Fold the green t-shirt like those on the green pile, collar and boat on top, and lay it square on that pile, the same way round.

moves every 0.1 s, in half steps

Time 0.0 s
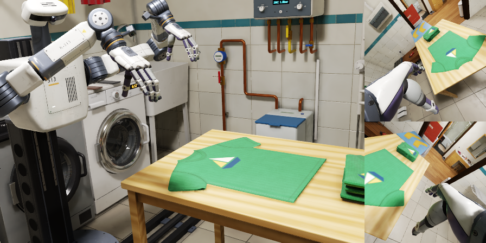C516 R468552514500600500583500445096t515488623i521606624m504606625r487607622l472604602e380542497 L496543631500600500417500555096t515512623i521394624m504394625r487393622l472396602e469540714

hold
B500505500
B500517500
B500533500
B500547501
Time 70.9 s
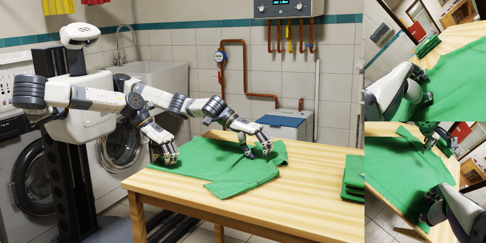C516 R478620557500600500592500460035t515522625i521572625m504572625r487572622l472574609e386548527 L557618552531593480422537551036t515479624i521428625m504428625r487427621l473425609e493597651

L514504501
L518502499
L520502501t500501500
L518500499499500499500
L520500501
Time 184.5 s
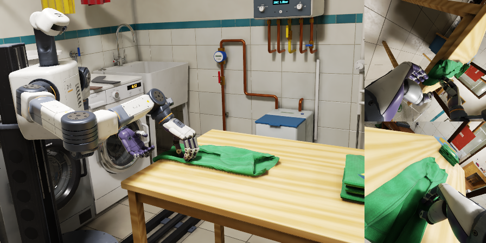C516 R496619565500600500593499463018t515531624i521564625m504564625r487559622l473561609e424573505 L460616598560473425466406506038t515480624i521427625m504426625r488426622l473424609e370648681

L502494511515498487500
L502492514518496484500
L503490519522496477500e508500520
L503488521525496474500
L503486524527496473500
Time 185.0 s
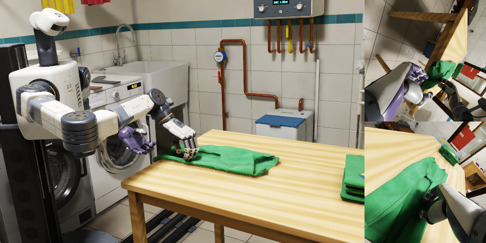C516 R496619565500600500593499463018t516531624i521564625m504564625r487559622l473561609e424573505 L460614602558476422451413490038t515480624i521427625m504426625r488426622l473424609e371648685

L505486523528496474500
L505486523528496474500
L506486522527494473500e513498523
L506486522527494473500e512498525
L506486522528496472500
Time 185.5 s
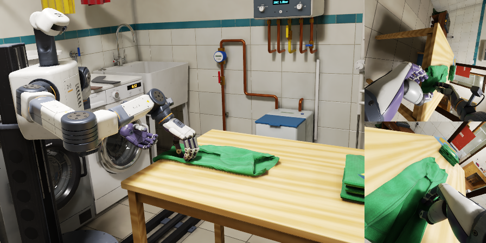C516 R496619565500600500593499463018t515531624i521564625m504564625r487559622l473561609e424573505 L461611608556482420434432469038t515480624i521427625m504426625r488426622l473424609e374648690

L509484522528496474500
L509484522528496474500
L509484522527494473500
L508484520527494473500e514496528
L510484520528496472500
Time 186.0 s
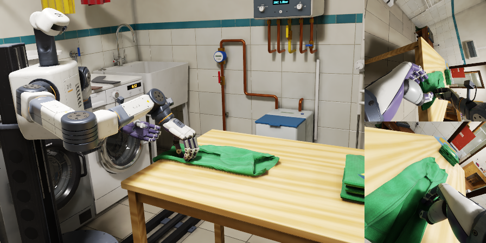C516 R496619565500600500593499463018t515531624i521564625m504564625r487559622l473561609e424573505 L463607613556488418422459453038t515480624i521427625m504426625r488426622l473424609e377647696

L512484519528496474500
L513484520528498474500
L512482519528500477500
L513482520532504482500
L515480519535506487500e561478549
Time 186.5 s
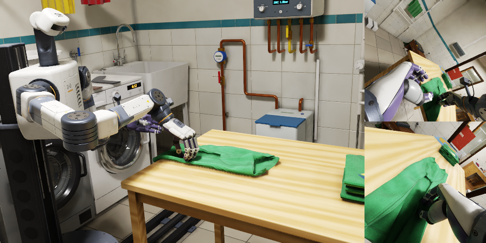C516 R496619565500600500593499463018t515531624i521564625m504564625r487559622l473561609e424573505 L466603618555498416417489446038t515480624i521427625m504426625r488426622l473424609e384645705

L516480521536508492500e573472556
L518480519536510492500
L518478519536510492500
L518476519537510490500
L518476519537510490500
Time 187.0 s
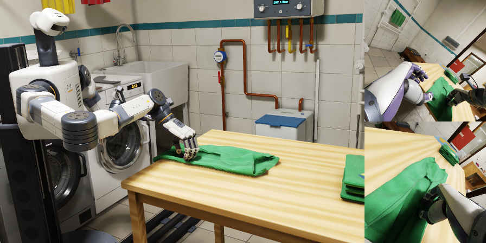C516 R496619565500600500593499463018t515531624i521564625m504564625r487559622l473561609e424573505 L470599623549520415413512453038t515480624i521427625m504426625r488426622l473424609e401636718

L519478518537510490500
L518478516536510492500e562444544
L518476516536510492500e559438544
L519476518536510492500e556436541
L520478516537510490500
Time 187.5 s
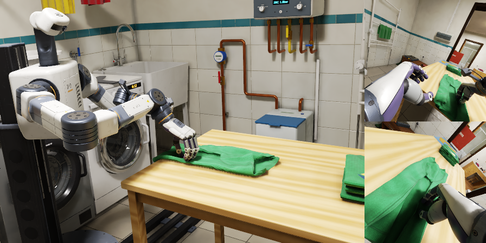C516 R496619565500600500593499463018t515531624i521564625m504564625r487559622l473561609e424573505 L475594628544543421411532467038t515480624i521427625m504426625r488426622l473424609e416622729

L520478516537510490500
L522476515536510492500
L520476516536510492500
L520476516537510490500
L520476516536510489500
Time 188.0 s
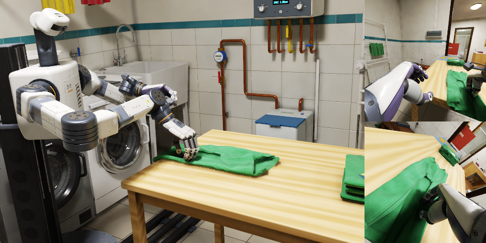C516 R496619565500600500593499463018t515531624i521564625m504564625r487559622l473561609e424573505 L480589632542563435412547488038t515480624i521427625m504426625r488426622l473424609e426607735

L522476515534510490500e527436521
L522478515536510492500e525438518
L523478517537510493500
L523478517535510500500
L525476518532510509500
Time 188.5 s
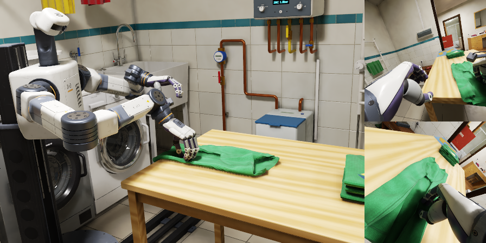C516 R496619565500600500593499463018t515531624i521564625m504564625r487559622l473561609e424573505 L485584637541578453415552512038t515480624i521427625m504426625r488426622l473424609e432593739

L526476517530508516500
L529476517532508520500
L529476514532508523500
L530474516532508523500
L530476516532508520500
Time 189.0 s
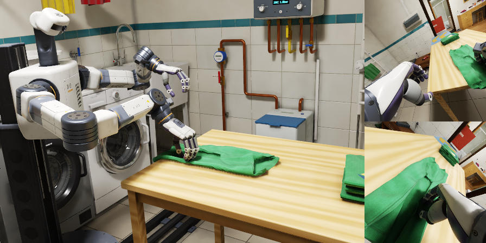C516 R496619565500600500593499463018t516531624i521564625m504564625r487559622l473561609e424573505 L492578642524593474410532530038t515480624i521427625m504426625r488426622l473424609e441579735

L530478516532508520500
L526480514527506518500
L522482512522504515500
L515488508515504511500
L513494505511502506500
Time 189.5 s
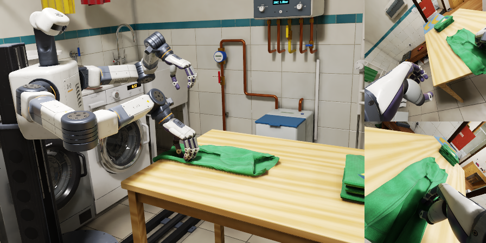C516 R496619565500600500593499463018t516531624i521564625m504564625r487559622l473561609e424573505 L497574646510599493409512539038t515480624i521427625m504426625r488426622l473424609e448569728

L507498502506502503500
L503498500501500501500
hold
L500500500
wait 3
R496502501
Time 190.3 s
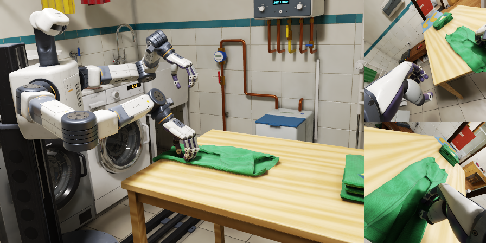C516 R496619565500600500593499463018t515531624i521564625m504564625r487559622l473561609e424573505 L498573646508600496409509540038t515480624i521427625m504426625r488426622l473424609e449568727

R493504501
R489504502
R484504504
R479502503
R479504503
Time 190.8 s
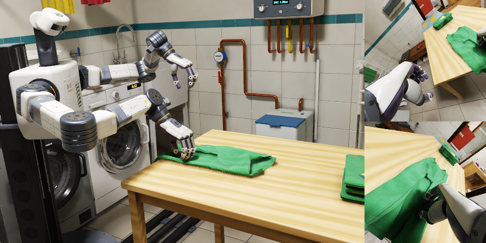C516 R493619566501600500593499463018t516531624i521564625m504564625r487559622l473561609e424573505 L498573646508600496409509540038t515480624i521427625m504426625r488426622l473424609e449568727

R479504503501500501500
R477504505
R476504503
R476504503
R477504505
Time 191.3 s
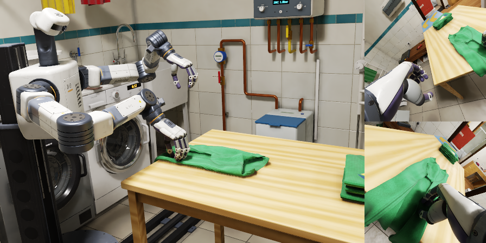C516 R488619566500600500593500463018t516531624i521564625m504564625r487559622l473561609e422574503 L498573646508600496409509540038t515480624i521427625m504426625r488426622l473424609e449568727

R477504505
R477504505
R476504503
R479504503
R483504502
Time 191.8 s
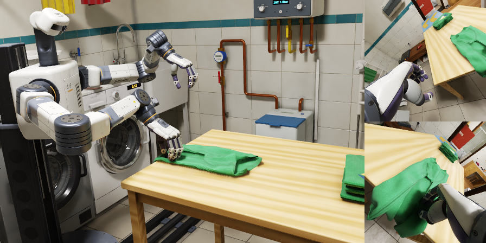C516 R482619568500600500593500463018t516531624i521564625m504564625r487559622l473561609e420574502 L498573646508600496409509540038t515480624i521427625m504426625r488426622l473424609e449568727

R489504502
R491504502
hold
hold
hold
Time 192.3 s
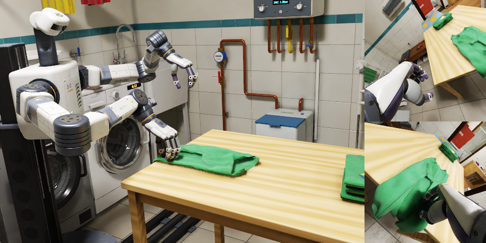C516 R481619568500600500593500463018t516531624i521564625m504564625r487559622l473561609e420574502 L498573646508600496409509540038t515480624i521427625m504426625r488426622l473424609e449568727

hold
R499496499
R499486499
R500472500
R501460501
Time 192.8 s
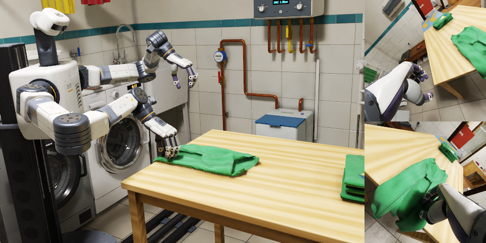C516 R480617568500600500593500463019t515530624i521564625m504564625r487559622l473561609e420573502 L498573646508600496409509540038t515480624i521427625m504426625r488426622l473424609e449568727

R501450501t500495500i500504500m500504500r500510500l500510500
R500444500500498500500r500509500l500509500
R503442500500488500500r500508500l500507500
R506446500500480500500
R508448500500474500500i500501500l500501500
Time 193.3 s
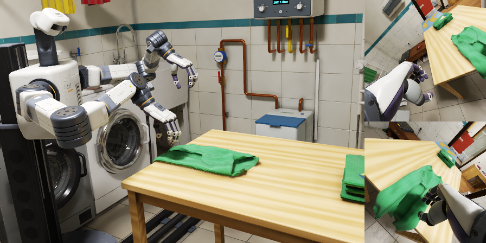C516 R481604568500600500595500470028t515525624i521568625m504568625r487569622l473570609e420568501 L498573646508600496409509540038t515480624i521427625m504426625r488426622l473424609e449568727

R510448502500472500500
R515450505500472500500e495474494
R520450507500472500500
R522452507500472500500
R525452507500472500500
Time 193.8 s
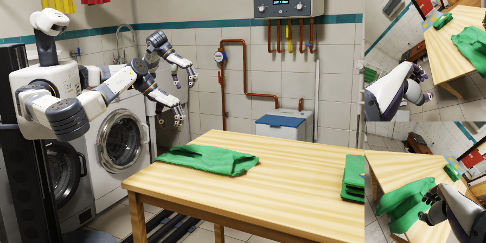C516 R484592569500600500600500491028t515525624i521568625m504568625r487569622l473571609e419563500 L498573646508600496409509540038t515480624i521427625m504426625r488426622l473424609e449568727

R529452508500472500500
R529454508500472500500
R527464508500476500500
R524470505500480500500
R518480505500486500500
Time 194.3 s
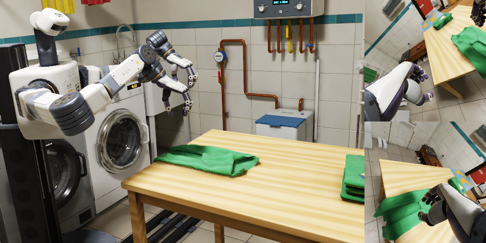C516 R492581571499600500599501516028t515525624i521568625m504568625r487569622l473571609e422560503 L498573646508600496409509540038t515480624i521427625m504426625r488426622l473424609e449568727

R511486503500490500500
hold
R501498501
hold
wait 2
B500501500
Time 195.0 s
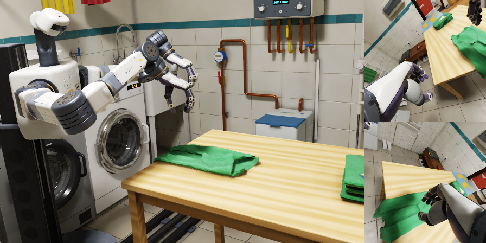C516 R493579572500600500598501520028t515525624i521568625m504568625r487569622l473571609e423559504 L498573646508600496409509540038t515480624i521427625m504426625r488426622l473424609e449568727

B504508500
B512521500
B520535500
B525545500
B527548500
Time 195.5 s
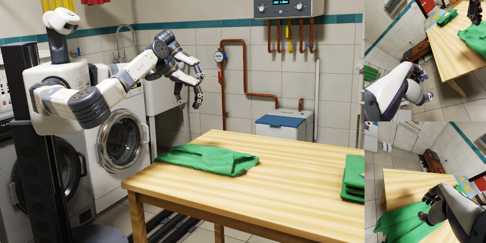C516 R503579586499600500598501520028t515525624i521568625m504568625r487569622l473571609e431559515 L507574661508600496409509540038t515480624i521427625m504426625r488426622l473424609e457568739

B526545500
B520535500
B512521500
R497498494 B504507497
B499500488
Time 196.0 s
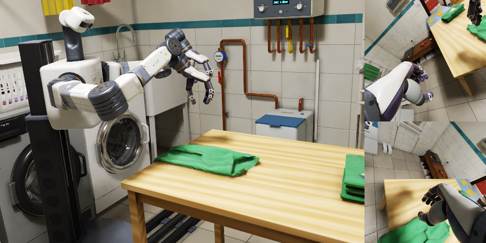C516 R511579598499600499598501520028t515525624i521568625m504568625r487569622l473571609e441559530 L516574673508600496409509540038t515480624i521427625m504426625r488426622l473424609e467568753

B498498473
B500498458
B501500445
B500501434
B500501427
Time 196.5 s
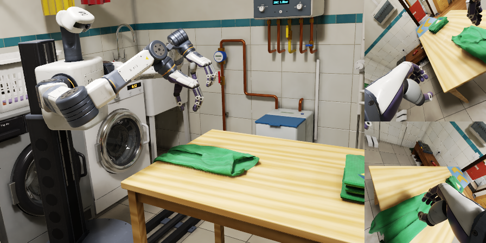C516 R501579576499600500600501504028t515525624i521568625m504568625r487569622l473571609e420559521 L517574650507600495416509554038t515480624i521427625m504426625r488426622l473424609e481568737

B500500424
B500500425
B500500428
B500500435
B500500445
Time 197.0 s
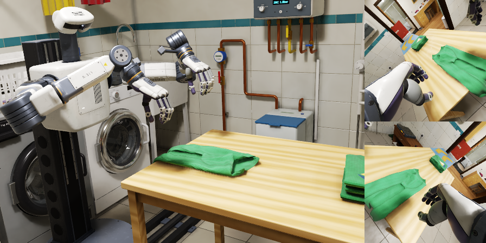C516 R474579544500600500597500476028t515525624i521568625m504568625r487569622l473571609e384559513 L510573609506600493435509575038t515480624i521427625m504426625r488426622l473424609e499568706

B500500458
B500500472
B500500487
hold
hold
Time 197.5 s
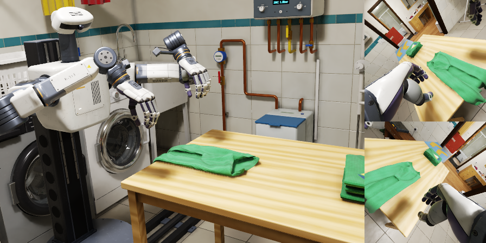C516 R466579537499600500595500470028t515525624i521568625m504568625r487569622l473571609e372559512 L507573600505600493440509579038t515480624i521427625m504426625r488426622l473424609e504568694

hold
hold
hold
R510502499500498500500t500497500i500503500m500504500r500503500l500504500 L506504495t500497500i500501500r500501500l500502500
R521504500500496500500 L516508488501502501500t501491499i500504500m500502500
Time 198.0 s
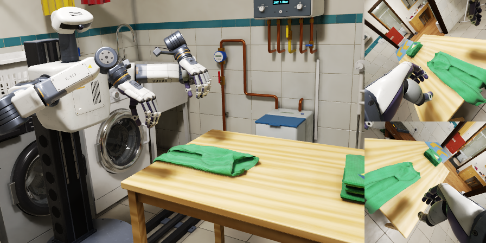C516 R467579537499600500596501470031t515524624i521570625m504570625r487571622l472573609e372559512 L508574600505600493440509579036t515478624i521427625m504427625r488427622l473425609e504568694

R537510496500494500500 L526514479501506501500t500496500i500502500m500501500
R548512494500492500500i500501500 L534518469501506501500t501490498i500506499m500504500
R558514493500490500500 L541522462503508500500t499504500i500499500m500501500
R567516493500490500500 L549522458504508502500
R571516492500490500500 L550524457504508502500t499507501m500499500
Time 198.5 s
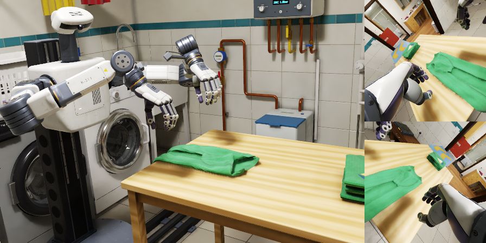C516 R481582535499600500597501478035t515522624i521572625m504572625r487572622l472574609e382561515 L517578591503600496445505583032t515476624i521429625m504429625r488427622l473426609e504570688

R571516492499488499500 L552524456503508503500
R571516492500488497500 L550526457503510500500
R570516493500488497500 L550524457503510500500
R570516493500490500500 L547524457503508500500
R568516492499490499500 L547524457501508501500
